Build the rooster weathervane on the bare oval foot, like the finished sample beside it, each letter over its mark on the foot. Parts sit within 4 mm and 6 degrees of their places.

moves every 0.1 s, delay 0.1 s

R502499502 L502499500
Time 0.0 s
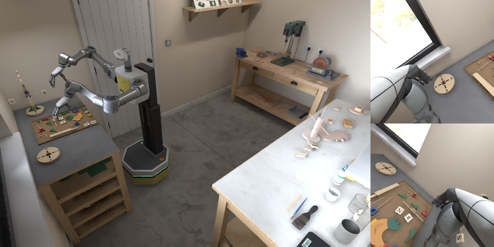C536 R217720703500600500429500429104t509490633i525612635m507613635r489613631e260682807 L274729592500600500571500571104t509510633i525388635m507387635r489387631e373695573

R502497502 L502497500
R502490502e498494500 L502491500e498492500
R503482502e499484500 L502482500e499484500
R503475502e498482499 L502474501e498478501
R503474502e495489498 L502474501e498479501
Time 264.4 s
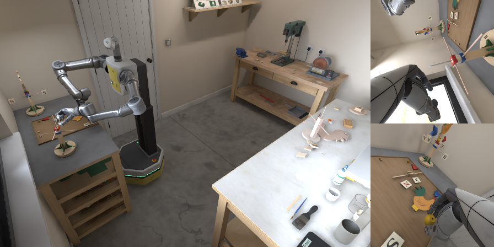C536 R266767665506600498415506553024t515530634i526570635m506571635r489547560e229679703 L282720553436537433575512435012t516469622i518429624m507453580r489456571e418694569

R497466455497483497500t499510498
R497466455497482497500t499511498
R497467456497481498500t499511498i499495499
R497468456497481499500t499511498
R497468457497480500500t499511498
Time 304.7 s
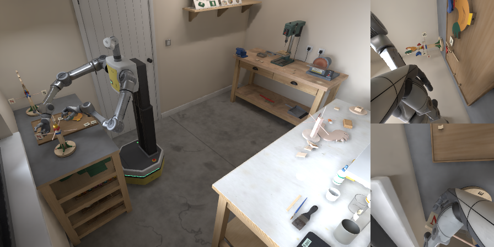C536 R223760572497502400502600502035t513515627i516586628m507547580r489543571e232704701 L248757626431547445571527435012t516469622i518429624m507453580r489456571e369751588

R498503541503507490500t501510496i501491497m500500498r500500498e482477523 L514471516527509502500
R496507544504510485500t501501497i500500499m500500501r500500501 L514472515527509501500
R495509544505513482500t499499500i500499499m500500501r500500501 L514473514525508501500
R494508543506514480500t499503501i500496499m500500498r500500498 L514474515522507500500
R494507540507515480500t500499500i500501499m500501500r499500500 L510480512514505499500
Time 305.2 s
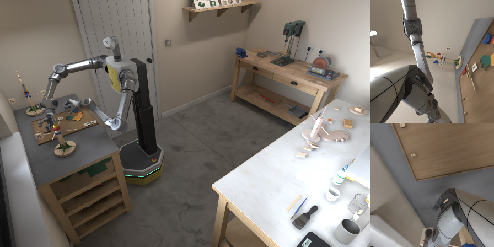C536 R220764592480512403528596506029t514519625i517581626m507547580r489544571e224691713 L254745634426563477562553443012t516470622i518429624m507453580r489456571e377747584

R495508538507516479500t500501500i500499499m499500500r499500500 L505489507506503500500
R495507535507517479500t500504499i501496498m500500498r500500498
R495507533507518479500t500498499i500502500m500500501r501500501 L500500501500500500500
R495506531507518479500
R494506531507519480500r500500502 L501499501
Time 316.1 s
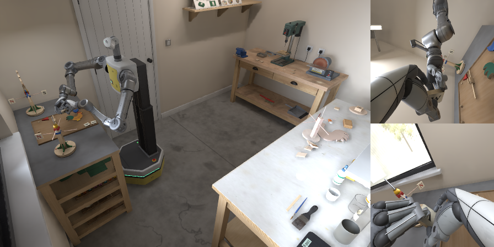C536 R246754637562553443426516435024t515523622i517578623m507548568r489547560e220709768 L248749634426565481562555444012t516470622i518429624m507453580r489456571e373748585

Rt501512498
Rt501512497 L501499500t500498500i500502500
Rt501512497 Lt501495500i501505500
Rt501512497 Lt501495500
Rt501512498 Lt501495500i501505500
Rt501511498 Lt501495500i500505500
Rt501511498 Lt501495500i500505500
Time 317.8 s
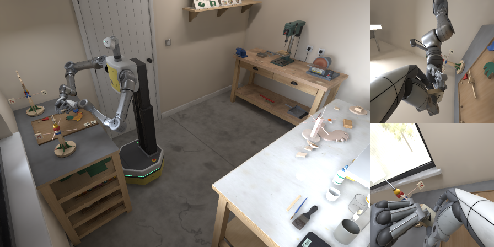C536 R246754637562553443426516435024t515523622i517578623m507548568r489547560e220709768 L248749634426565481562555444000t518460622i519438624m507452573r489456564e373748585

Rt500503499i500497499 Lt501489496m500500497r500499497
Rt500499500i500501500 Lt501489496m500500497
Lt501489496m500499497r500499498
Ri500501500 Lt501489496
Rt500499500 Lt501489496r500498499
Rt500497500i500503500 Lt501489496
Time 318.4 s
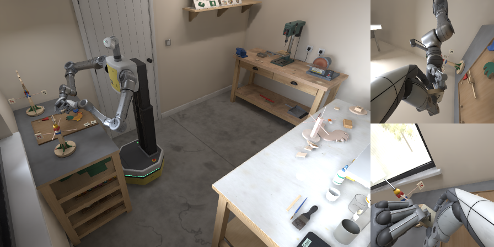C536 R246754637562553443426516435027t515521622i517580623m507548568r489547560e220709768 L248749634426565481562555444000t518460622i519438624m507451568r489454560e373748585

Rt498493504i499507504m500499504r500499503 Lt501489496
Rt499495503m500498507r500499506 Lt501489496
Rm500498508r500499506 Lt501489496
Rt500499501m500500507r500499506 Lt501489496
Rm500501505r500498504 Lt501489496
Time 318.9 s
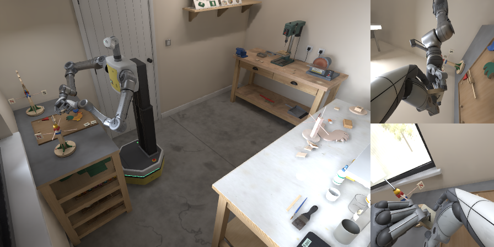C536 R246754637562553443426516435035t514515626i516587627m507546576r489545567e220709768 L248749634426565481562555444000t518460622i519438624m507451568r489453560e373748585

R500499501r500498504 Lt501489496
R495498505m500500502 Lt501489496
R489496509m500500501 Lt501489496
R484495513 Lt501489496
R482494515 L502497500t501489496
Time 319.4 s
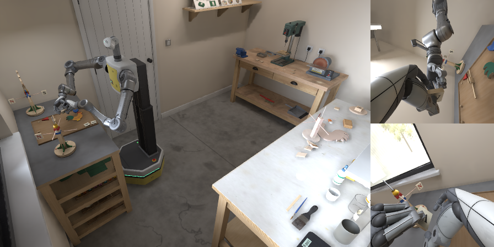C536 R240752641562553443426516435036t513514626i516587627m507547580r489543571e220705772 L248749634426565481562555444000t518460622i519438624m507451568r489453560e373748585

R480494515 L502485496500498498500t501489496
R482494514 L503471492500496496500t501489496
R489496509 L503458487500493493500t501489496
L503449484500490491500t501489496
R501499500 L504445482500487490500t501489496e471441476
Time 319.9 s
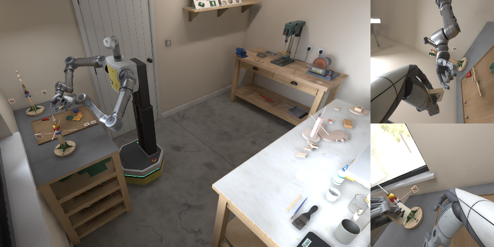C536 R234751645562553443426516435036t513514626i516587627m507547580r489543571e220699777 L249733629434571475572549451000t518460622i519438624m507451568r489453560e366733577

R501499500 L505446480501486489500t501489496
L506451474502485487500t500489496
L507457467504485487500t500489496
L508465460505485487500t500489496
L509471455506485487500t500489496
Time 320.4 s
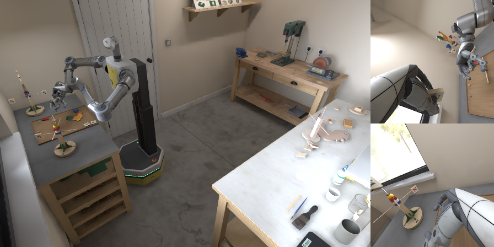C536 R234751645562553443426516435036t513514626i516587627m507547580r489543571e220699777 L252711613460585465591533475000t518460622i519438624m507451568r489453560e358703568

L509478452508485487500t500489496
L510484450510485487500t500489496
L510490448512486488500t500489496
L510493447513487489500t500489496
L511497447515488490500t500489496
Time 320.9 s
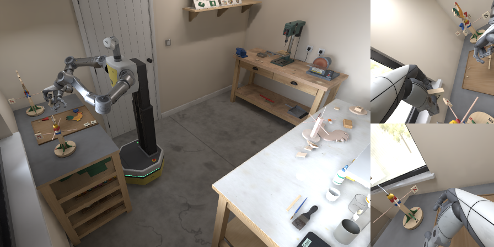C536 R234751645562553443426516435036t513514626i516587627m507547580r489543571e220699777 L258704587489597476599512504000t518460622i519438624m507451568r489453560e365689565

L511500446516488492500t500489496
L512503446517490494500t500489496
L512506446518492495500t500489496
L512512446519493497500t500489496
L512517448519494499500t500489496
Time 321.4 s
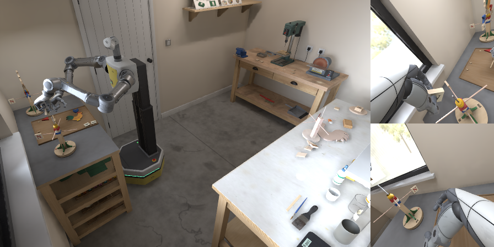C536 R234751645562553443426516435036t513514626i516587627m507547580r489543571e220699777 L264708557502599512597495522000t518460622i519438624m507451568r489453560e370688564

L512523450519495501500t500489496
L512529454519496503500t500489496
L511537459519497505500t500489496
L510543464518498506500t500489496
L508548470516499507500t500489496e486522505
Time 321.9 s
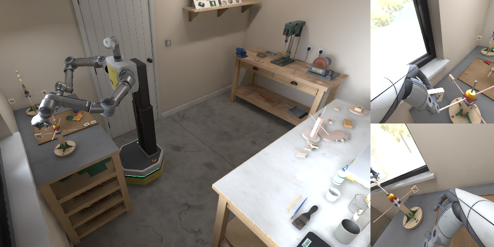C536 R234751645562553443426516435036t513514626i516587627m507547580r489543571e220699777 L269726535494588546597493525000t518460622i519438624m507451568r489453560e369697565

L507551475514500507500t500489496
L506551480512500507500t500489496
L504548487510500507500t500489496
L501536502507500505500t500489496
L499521514504500503500t500489496
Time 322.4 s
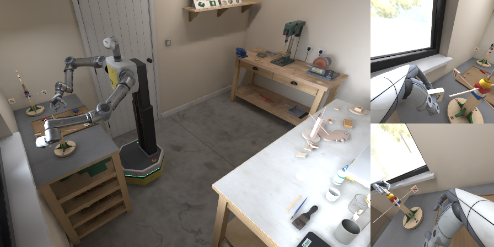C536 R234751645562553443426516435036t513514626i516587627m507547580r489543571e220699777 L270749530485577563597500523000t518460622i519438624m507451568r489453560e360708569

L500507513t500489496
Lt500489496
L501498502t500489496
Lt500489496
Lt500489496
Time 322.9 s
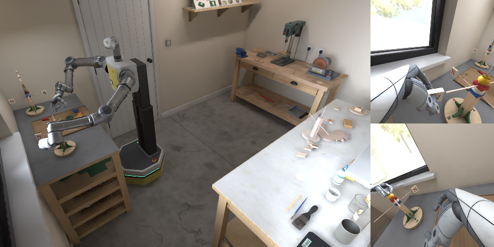C536 R234751645562553443426516435036t513514626i516587627m507547580r489543571e220699777 L270750532485576563597500524000t518460622i519438624m507451568r489453560e362711569

Lt500489496
L501498503t500489496
R501500502 Lt500489496
R501500502 Lt500489496
Lt500489496
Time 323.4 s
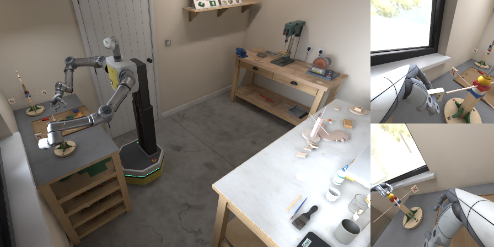C536 R234751645562553443426516435036t513514626i516587627m507547580r489543571e220699777 L270750532485576563597500524000t518460622i519438624m507451568r489453560e362711569

L501498502t500489496
Lt500489496
L502499503500499500500t500489496
L502500506501498499500t500489496
L503500507502498499500t500489496
Lt500489496
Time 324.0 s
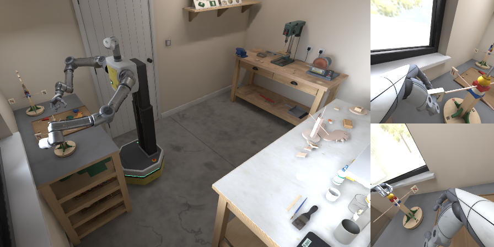C536 R234751645562553443426516435036t513514626i516587627m507547580r489543571e220699777 L270751534484576564597499525000t518460622i519438624m507451568r489453560e365712568

L501499503t500489496
L500499504t500489496
L500499505t500489496
L500498505t500489496
L500498505t500489496
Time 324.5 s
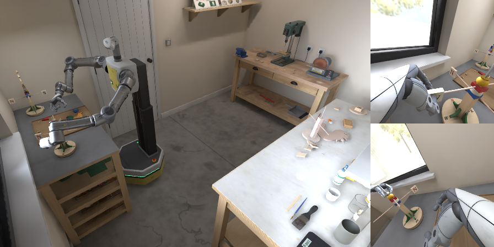C536 R234751645562553443426516435036t513514626i516587627m507547580r489543571e220699777 L270751535484575564597499526000t518460622i519438624m507451568r489453560e366713568

Lt500489496
L501499504t500489496
Lt500489496
Lt500489496
Lt500489496
Lt500489496
L500498503t500489496
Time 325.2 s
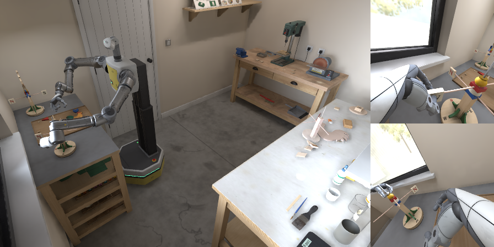C536 R234751645562553443426516435036t513514626i516587627m507547580r489543571e220699777 L269751536484575564597499526000t518460622i519438624m507451568r489453560e367713568

L499498507t500489496
L499499509t500489496
L500499509t500489496
L501499507t500489496
L500498505t500489496
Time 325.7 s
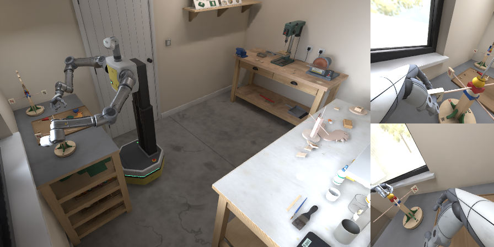C536 R234751645562553443426516435036t513514626i516587627m507547580r489543571e220699777 L269751539484575564597499526000t518460622i519438624m507451568r489453560e369715568

L500498504t500489496
Lt500489496
Lt500489496
Lt500489496
Lt500489496
Ri501501501m500500501 Lt500489496
Rt499495504i502507505m499501512 Lt500489496
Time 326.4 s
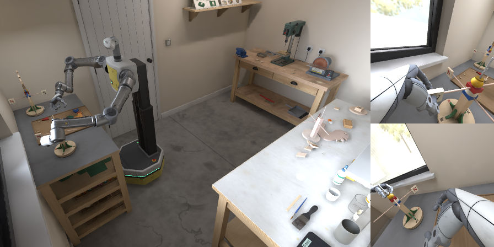C536 R234751645562553443426516435037t513514626i516588628m507547581r489543571e220699777 L269750540484575564597499526000t518460622i519438624m507451568r489453560e370715568

Rt497487508i504516508m499514536 Lt500489496
Rt496480507i505518507m499546550 Lt500489496
Rt497483502i506513503m501560539 L501499502499500499500t500489496
Ri503508499m501543516 Lt500488496
Rt499495499i504504499m501524502 L501498501500500500500t500488496
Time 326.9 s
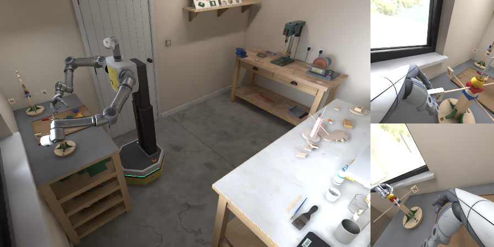C536 R234751645562553443426516435099t509492633i523609636m506605635r489543571e220699777 L269750540485576563597498526000t518460622i519438624m507451568r489453560e370715568

Lt500489496
Rm500506500 Lt500489495
Lt500489495
Lt500494498i501506498
Lt500500501i500501500
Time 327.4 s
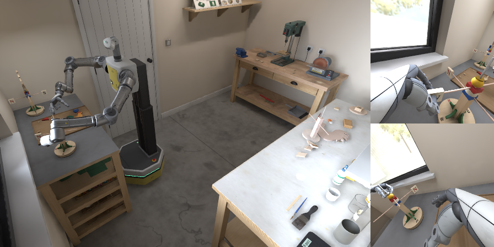C536 R234751645562553443426516435104t509490633i526612635m506612635r489543571e220699777 L269750540484576564597498526000t518460622i519437624m507451568r489453560e370715568

Li500499500
Lt500501500
Li500499499
Lt500501499
Lt499505499i499495499m500500501
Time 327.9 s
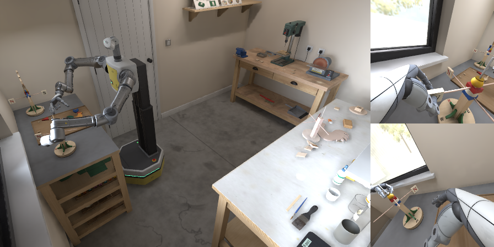C536 R234751645562553443426516435104t509490633i526612635m506612635r489543571e220699777 L269750540484576564597498526003t517462623i519435624m507451568r489453560e370715568

Lt499507500i499494500m500501506r500502505
Lt499505500i499496500m500502508
Lt500502500m500501508r500501506
Li500501500m500500506r500501506
Lr500501505
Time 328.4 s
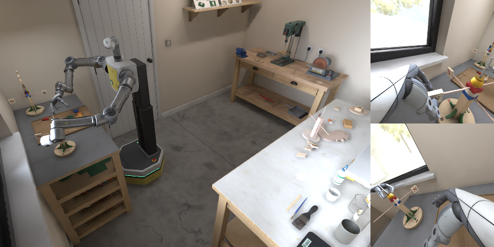C536 R234751645562553443426516435104t509490633i526612635m506612635r489543571e220699777 L269750540484576564597498526010t517468622i518430623m507453578r489455567e370715568

R507503503499500502500t501505501i500497501m500497500 L501494502t499504500i499496500m499500502r500501504
R517509507499501504500t501507501i500495501m500495500 L501486502t499505500i499495500r500501502
R527516511498501508500i500496500 L501477501m500500501e497486497
R536521514497502512500t501504500i500497500m500495500e514546512 L501471501m500500501
R540524516497502516500t501503500i500497500m500495500e518551512 L508475494
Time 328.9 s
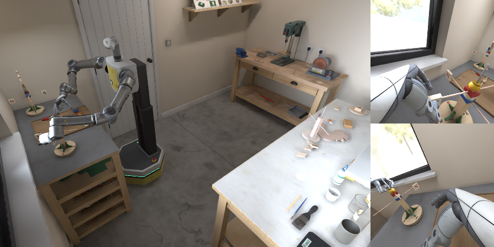C536 R243757649555559441424506436093t510497634i526607636m506607635r489543571e224712782 L269742539484576564597498526017t516473622i517426624m507453580r489457571e371710567

R542524516497503518500t501503500i500496500m500495500e522553510 L517486482
R542524515497503520500t501503500m500495500e524552506 L523498473
R542524514498503521500t501504500i500497500m500495500e525550502 L522507474
R542525514499504520500i500497500m500495500e527549499 L515508483
R542525515499504520500t501504500i500496500m500495500e529547497 L507504493
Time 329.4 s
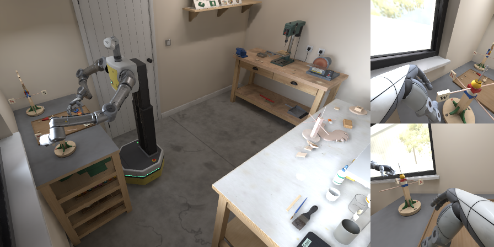C536 R264771656527572436423476441081t511503634i526601636m506599635r489543571e237739785 L278741528484575564597498526018t516473622i517425624m507453580r489457571e369706566

R542524516500504519500t501504500m501495500e531544495
R542525516501504517500i500497500m501495500e533542495
R538523514501503514500t501504500i500496500m500495500e532535496
R532520511501502510500t501504500m500495500e527527497
R522514508501501506500t501504500i500496500m500495500e517516498
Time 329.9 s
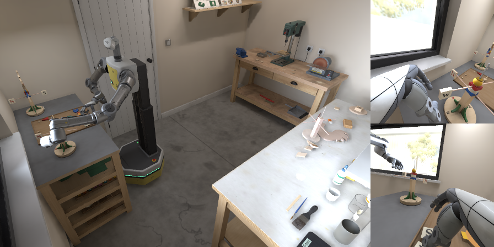C536 R282783663501576435429455446068t512509634i525595636m507591635r489543571e254759784 L278742528484575564597498526018t516473622i517425624m507453580r489457571e368706566

R510506504t501504500i500497500m500495500
Rt501504500i500496500m500495500
Rt501504500i500496500m500495500
Rt501504500i500496500m500495500
Rt501504500i500496500m500495500
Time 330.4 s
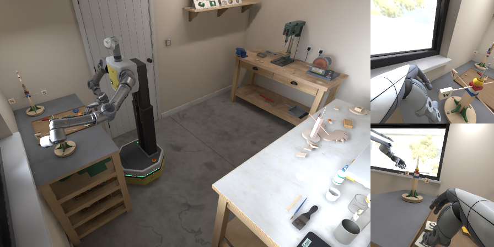C536 R285784664500577436430454446055t513515634i525589636m507583635r489543571e255761784 L278742528484575564597498526018t516473622i517425624m507453580r489457571e368706566

Rt501504500i500495500m500495500
R500500502t501504500i500495500m500495500
Rt501504500i500495500m500495500
Rt501504500i500494500m500495500
Rt501504500i500494500m500495500
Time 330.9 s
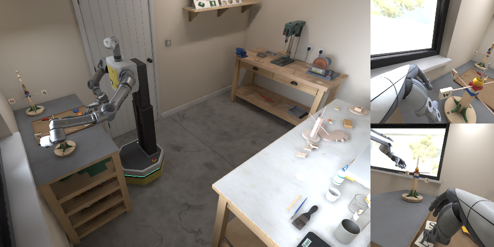C536 R285785664500577436430454446041t514521634i525582636m507575635r489543571e255761784 L278742528484575564597498526018t516473622i517425624m507453580r489457571e368706566

R500499501t501504500i500494500m500495500
Rt501504500i500494500m500495500
Rt501504500i500494500m500495500
Rt501504500i500494500m500495500
Rt501504501i500494500m500495500
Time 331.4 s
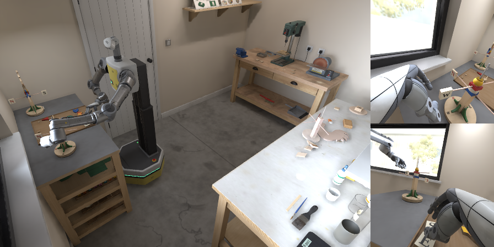C536 R285784664500577436430454446026t515527634i525572636m507567635r489543571e255761784 L278742528484575564597498526018t516473622i517425624m507453580r489457571e368706566

Rt501504501i500494500m500495500
Rt501504500i500493500m500495500
Rt501506500i500493500m500495500
Rt501506500i500493500m500495500
Rt501505500i500493500m500494500
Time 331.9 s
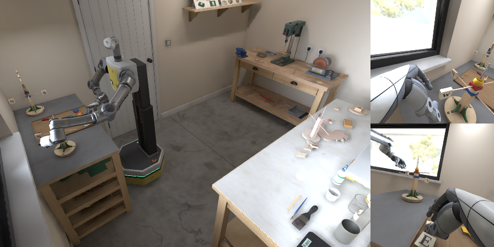C536 R285784664500577436430454446010t516534635i526561636m507559636r489543571e255761784 L278742528484575564597498526018t516473622i517425624m507453580r489457571e368706566

Rt501506500i500493500
Rt501506500i500495499
Rt501506500
Rt501506500
Rt500502499i500499500m500500499
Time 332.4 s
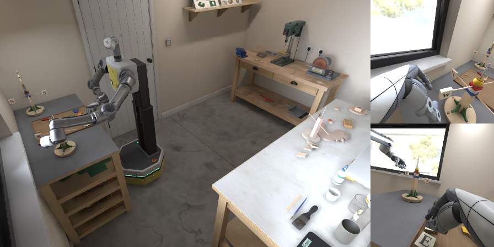C536 R285784664500577436430454446000t517543635i526555635m507554636r489543571e255761784 L278742528484575564597498526018t516473622i517425624m507453580r489457571e368706566

R500501501t501507497i499497499m500497498r500500499
R500509501t501512495i498494497m499494497r500500497
R501517502t501514495i498493497m499494497r500500497
R501519502t500504499i499498499m500499499r500500497
R501517502t500502500m500501500r500500497e502502500
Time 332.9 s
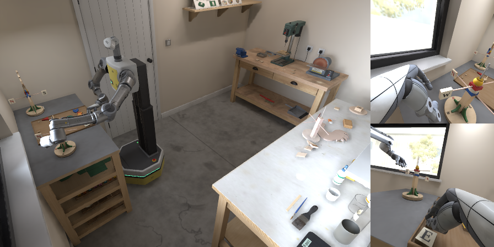C536 R285791664499577436430454446000t518545634i525555635m507553634r489543568e257762785 L278742528484575564597498526018t516473622i517425624m507453580r489457571e368706566

R501513501r500500497e501501499
R501509501t500503499i500498499m500499500r500501498e501501499
R500507501t500503499e501501499
R500505501t500503499e500500499
Rt500505498i499496499m500498499e499500499
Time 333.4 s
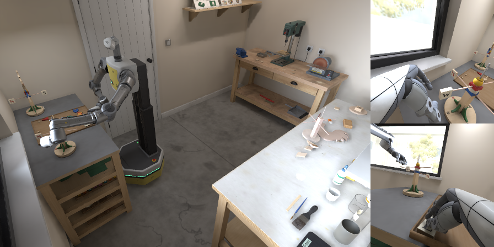C536 R285795664499576435430454446000t518545634i526555635m507554635r489544565e258763785 L278742528484575564597498526018t516473622i517425624m507453580r489457571e368706566

Rt501511496i498493498m499495498
R497503503t501515494i497491497m499493497r500501498
R494503505t501515494r500501497
R492503507t501514495
R492503508t501514495m499493497r500501498
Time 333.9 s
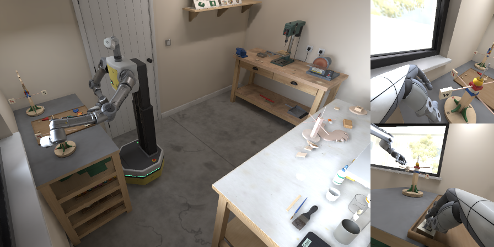C536 R283795666500576435430454446000t518547633i526555636m507553634r489545562e257761787 L278742528484575564597498526018t516473622i517425624m507453580r489457571e368706567

R492503507t501514495r500501498
R492503507t501513494
R491504507t501513494m500494497e494492504
R491504507t500506498i499494498m500497499r499501498e494492504
R491504507t500499500i500498499m500500501r499501499e495493504
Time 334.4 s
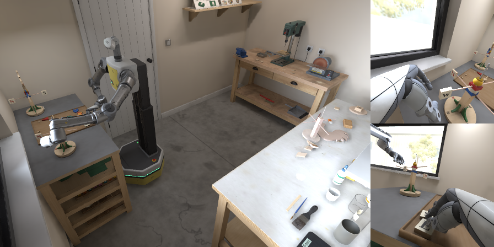C536 R279795668500576435430454446000t518547633i526555636m507553634r489547560e255757790 L278742528484575564597498526018t516473622i517425624m507453580r489457571e368706567

R492503507r500499502e496493505
R494503506r500498504e497495503
Rt501503499i499497499m500499499r500498504e498498500
R499498501t502509497i498494498m500496498
R500494501t501507498i498492498m500494498
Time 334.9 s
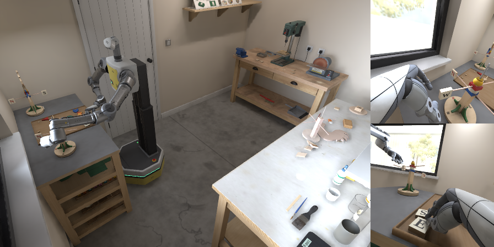C536 R277795670500577436430454446000t518546633i526555636m506553634r489545564e254755792 L278742528484575564597498526018t516473622i517425624m507453580r489457571e368706567

R501487501t500505499i498495498m500498499
R501481501t500506498
R500478501t500508498i498496498m500498499e494495498
R500478501t501509497i498494498m500497499e493494497
R501485501t501509496m500497498r500501499e495496498
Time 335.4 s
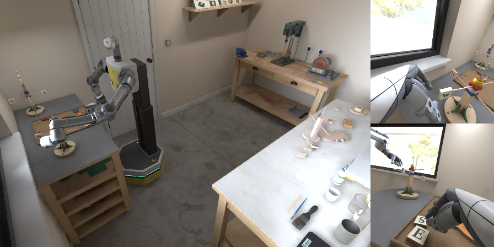C536 R277785670500577436430454446000t518547634i526556636m507552635r489545564e252753792 L278742528484576564597498526018t516473622i517425624m507453580r489457571e368706566

R501493501t500507497i498494497m499498498r500501498e498498498
Rt500500499i500498499m499501500e499500499
Ri500498499r501500500
R499500502r500499502 L501498503t500501500i500499500
R494499509t500501500r500499502 L501493513t499505500i499495500
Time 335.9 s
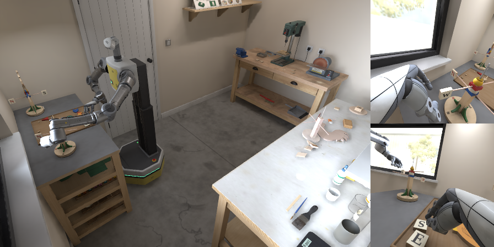C536 R277785670500577436430454446000t518545633i526555636m506553634r489545563e251753792 L278742528484575564597498526018t516473622i517425624m507453580r489457571e368706566

R487499518m501500500r500500502 L502487525t499508500i499492500
R481499527r500500501e492472526 L503482539t498508501i499492501
R476500533e491463531 L503480549
R473500536e493459533 L503484556
R472500536e495458531 L503488559
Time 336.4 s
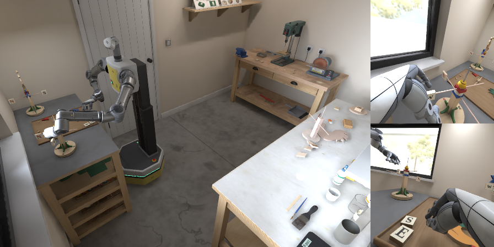C536 R265784686500577436430454446000t518545633i526555636m507553634r489545565e248738806 L279734551485576563597498526032t514483623i516416625m507453580r489457571e387708565

R476500531e497464524 L503492559
R481500524t500502500i499497499e499472517 L503494559
R490500513e499484509 L503497559
R497500505 L503498559
Rt500502499 L503498559499502500500
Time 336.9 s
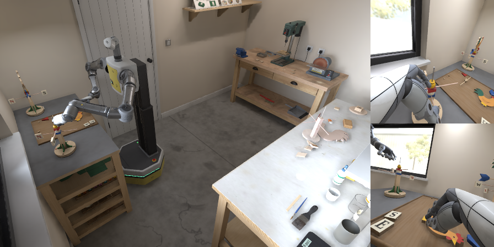C536 R258785694500577436430454446000t518545634i526555636m507553635r489545565e248725815 L280732579484576563597498526032t514483623i516416625m507453580r489457571e399707566

Rt500502499 L503498559498505500500
Rt500502499 L502498558496508500500
L501498557494512500500
L501500556493515500500
L501501555493516500500
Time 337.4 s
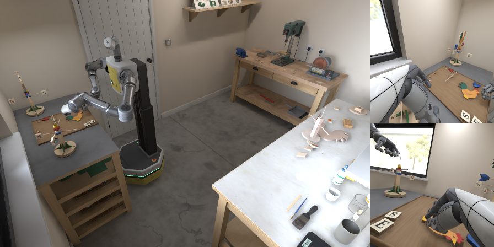C536 R258785694500577436430454446000t518545634i526555636m507553635r489545565e248725815 L281732609495582557600500510032t514483623i516416625m507453580r489457571e395708566

L501504553492517500500
L502506552492518500500
L502511551492519501500
L501515549493520501500
L501520546493521501500
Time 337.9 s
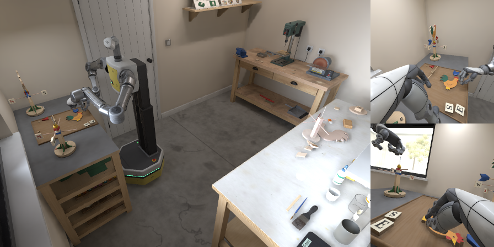C536 R258785694500577436430454446000t518545634i526555636m507553635r489545565e248725815 L282737635511589544597499477032t514483623i516416625m507453580r489457571e378713567

L502525543494521502500
L502530539495521503500
L502534535495520503500
L502539529495520503500
R501499500 L502543525496520503500
